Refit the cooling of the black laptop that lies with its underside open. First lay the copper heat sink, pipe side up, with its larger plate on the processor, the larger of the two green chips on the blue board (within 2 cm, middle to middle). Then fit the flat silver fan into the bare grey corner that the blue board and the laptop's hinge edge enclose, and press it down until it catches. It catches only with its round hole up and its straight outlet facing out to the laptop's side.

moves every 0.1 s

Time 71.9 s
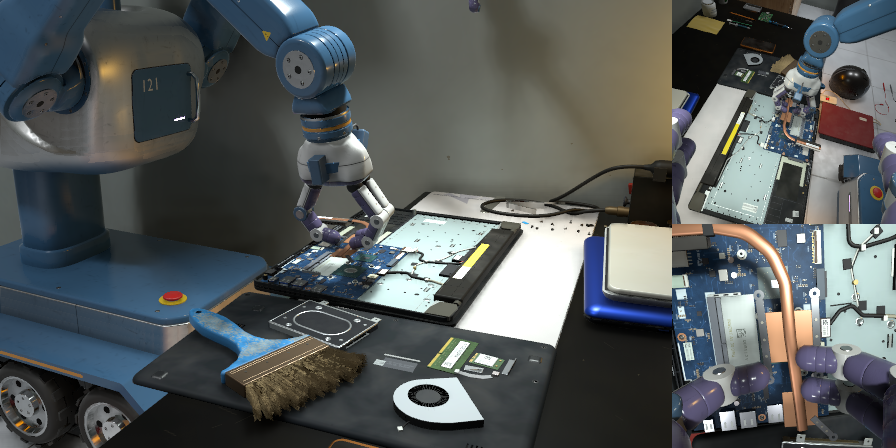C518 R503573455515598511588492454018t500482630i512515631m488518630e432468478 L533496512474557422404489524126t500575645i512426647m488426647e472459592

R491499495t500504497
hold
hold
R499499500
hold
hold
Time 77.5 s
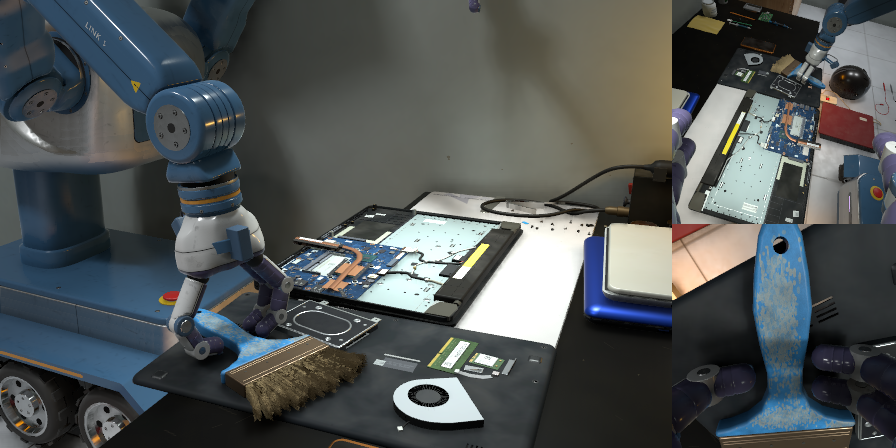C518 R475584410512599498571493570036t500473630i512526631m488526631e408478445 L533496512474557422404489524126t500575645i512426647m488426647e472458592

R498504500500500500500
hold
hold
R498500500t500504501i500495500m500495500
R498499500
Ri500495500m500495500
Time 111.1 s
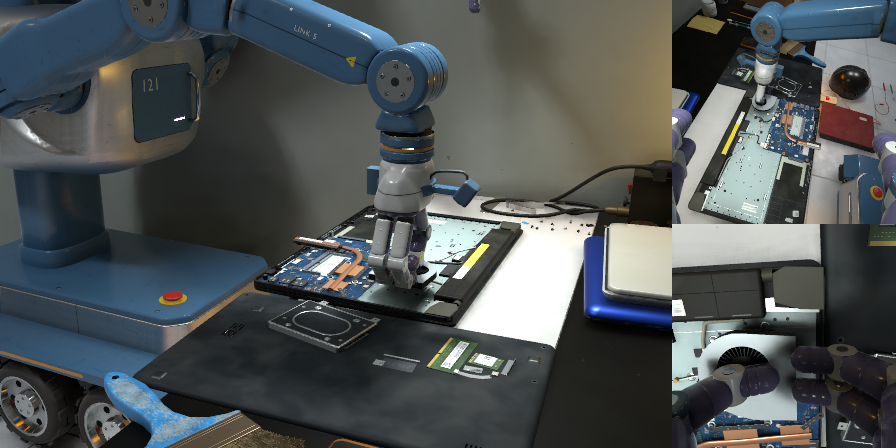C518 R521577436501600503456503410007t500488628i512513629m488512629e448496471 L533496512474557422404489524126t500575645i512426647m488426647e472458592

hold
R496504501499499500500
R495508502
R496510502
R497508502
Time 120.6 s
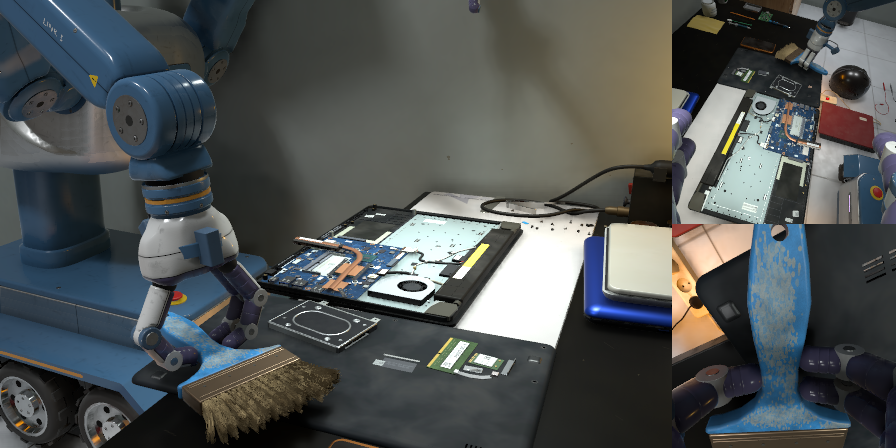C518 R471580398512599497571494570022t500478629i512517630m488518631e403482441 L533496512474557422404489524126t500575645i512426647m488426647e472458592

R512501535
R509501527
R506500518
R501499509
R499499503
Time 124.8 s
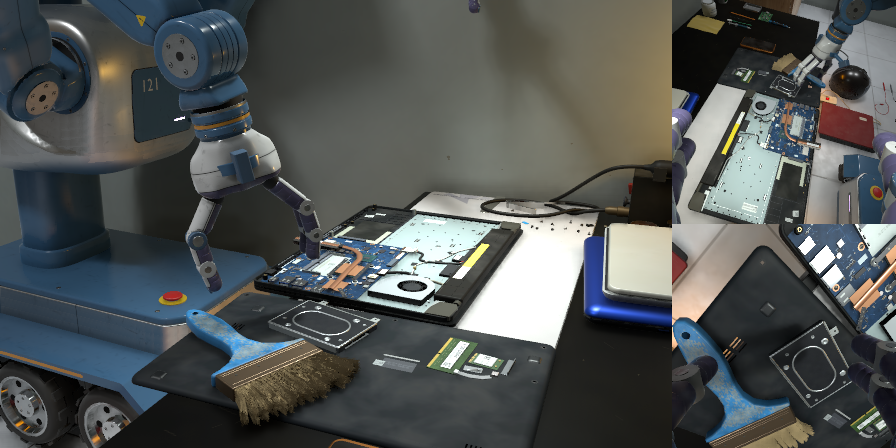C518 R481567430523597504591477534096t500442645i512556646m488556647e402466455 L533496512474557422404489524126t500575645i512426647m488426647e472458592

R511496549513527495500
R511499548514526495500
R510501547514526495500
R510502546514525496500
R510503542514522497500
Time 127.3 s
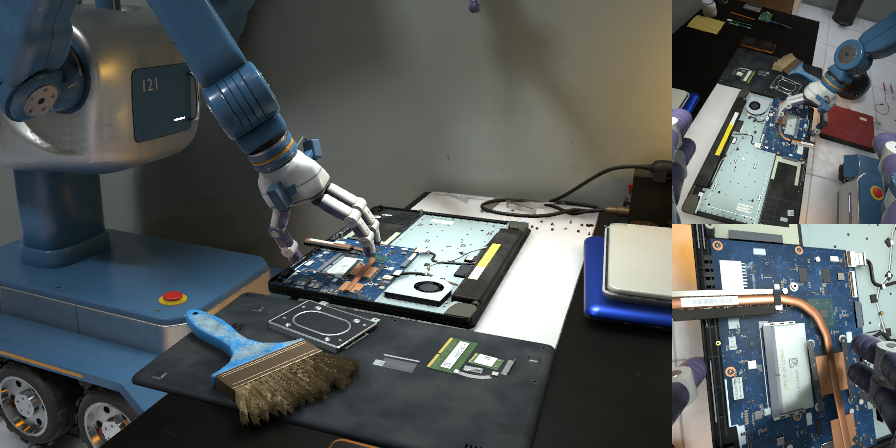C518 R501577464546587519583466455103t500436644i512556646m488556647e423464472 L533496513474557422404489524126t500575645i512426647m488426647e472458592

R518499492t500513502
R518499493t500514502
R518499493t500512502
R517499493t500511501
R517498493
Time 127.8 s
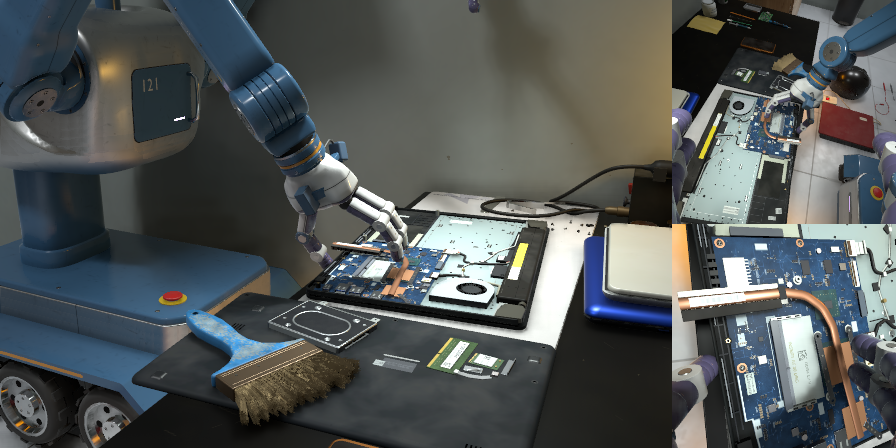C518 R509578460546587519583466455094t500445646i512556646m488556647e428468473 L533496513474557422404489524126t500575645i512426647m488426647e472458592

R516498494
R514498495
R510499496
Rt500517502
R505499498t500520503
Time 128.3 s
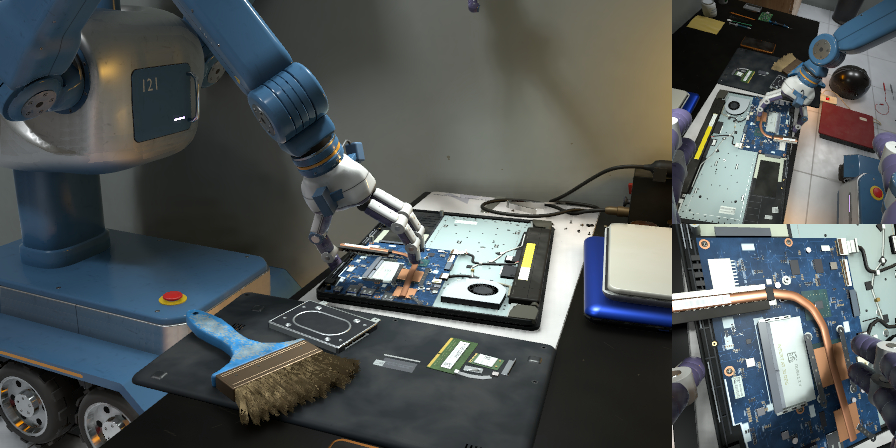C518 R514578459545587520583467456104t500435644i512556646m488556647e431470473 L533496513474557422404489524126t500575645i512426647m488426647e472458592

Rt500522503
Rt500524503
R503499499t500519504i500507500m500507500
R499498501t500507507i500513501m500514501
R494498503t500506507m500512501
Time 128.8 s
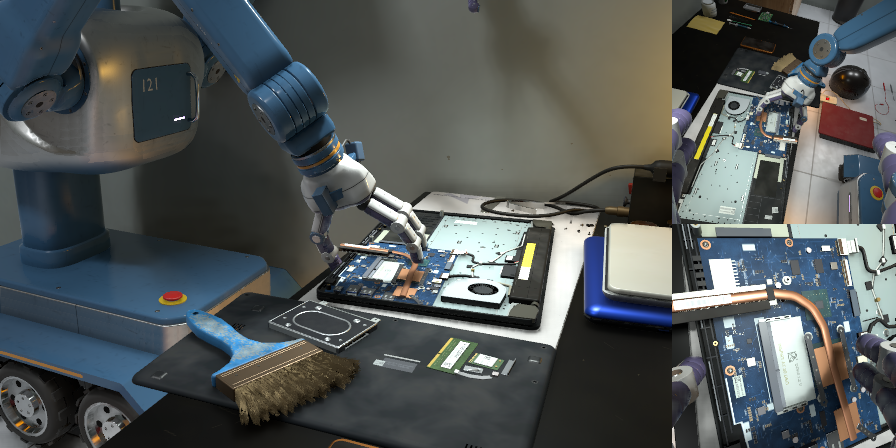C518 R513577459545587520583467456110t500435646i512563647m488563647e431470473 L533496513474557422404489524126t500575645i512426647m488426647e472458592

R488495506i500510500m500511499
R483491507t500502502i500506499
R483479505t500496499
R484468502t500488496i500502500
R480465499499500501500t500487495
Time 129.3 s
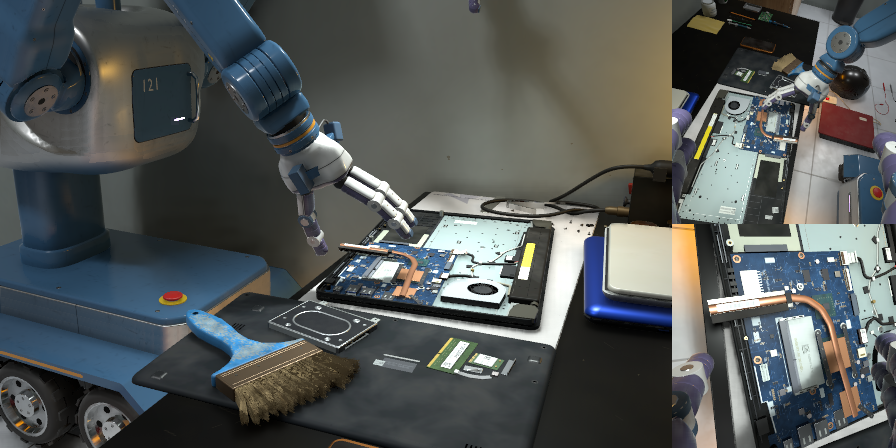C518 R506569461547586519582465455121t500435650i512574646m488573647e422462474 L533496512474557422404489524126t500575645i512426647m488426647e472458592

R474468496499500503500
R468469494499500505500
R465472492499500506500t500498499
R466475492499500506500
R470478492499500505500
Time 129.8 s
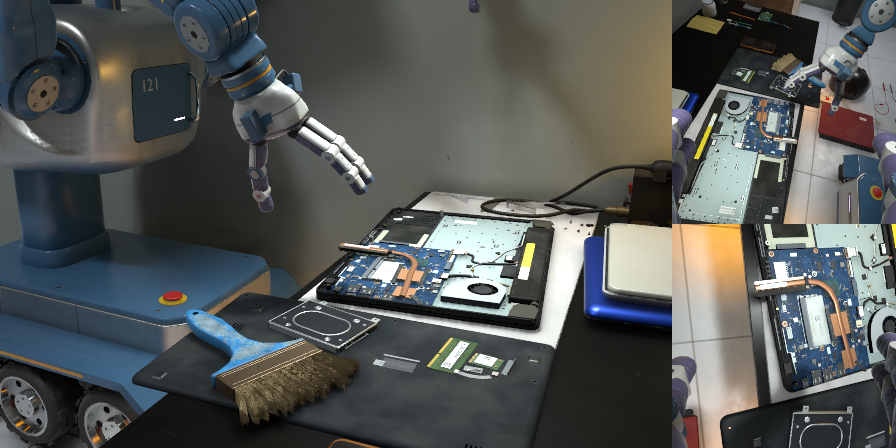C518 R491554458542589517584469456126t500426646i512574647m488574646e402455471 L533496513474557422404489524126t500575645i512426647m488426647e472458592

R477483494498500504500
R485489496499500503500
R491495498
hold
hold
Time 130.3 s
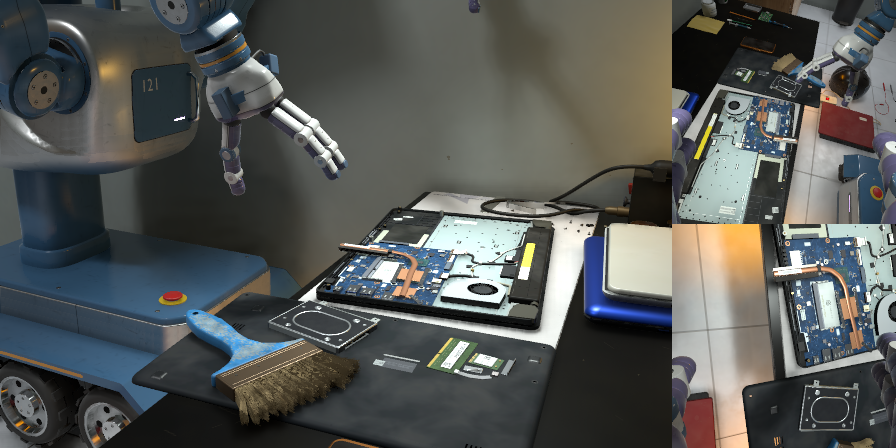C518 R484550456538591517585472456126t500425646i512574647m488574646e393454469 L533496512474557422404489524126t500575645i512426647m488426647e472458592

hold
hold
hold
hold
hold
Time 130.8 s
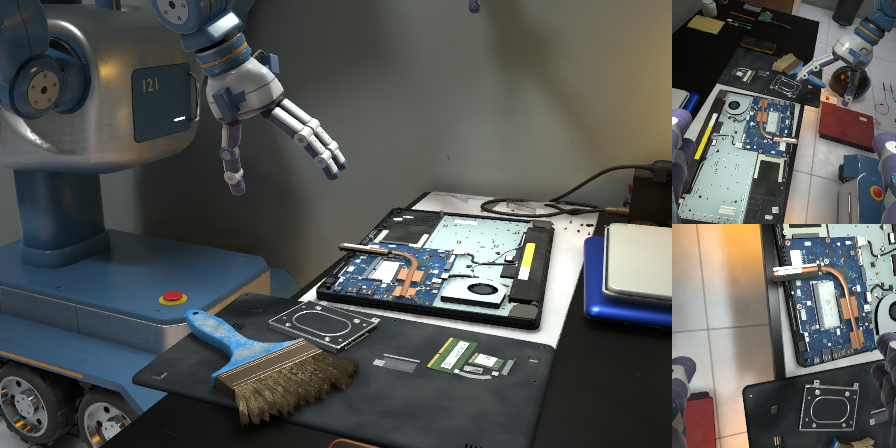C518 R484550456538591517586472456126t500425646i512574647m488574646e393454469 L533496513474557422404489524126t500575645i512426647m488426647e472458592

hold
hold
hold
hold
hold
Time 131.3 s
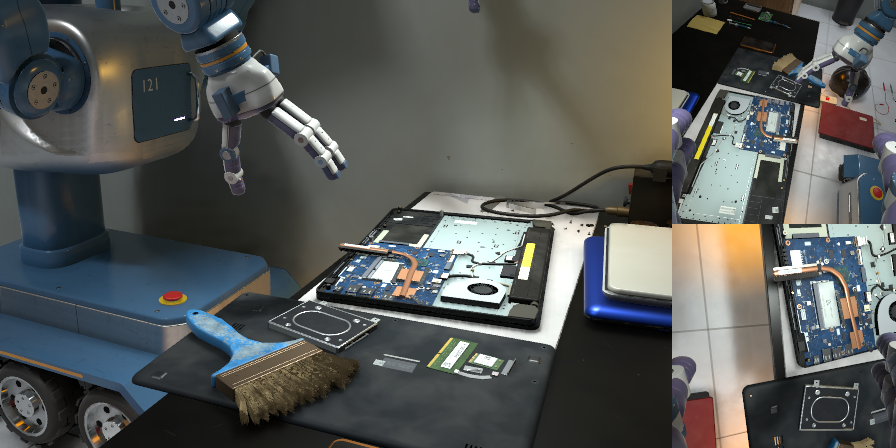C518 R484550456538591517586472456126t500425646i512574647m488574646e394454469 L533496513474557422404489524126t500575645i512426647m488426647e472458592

done
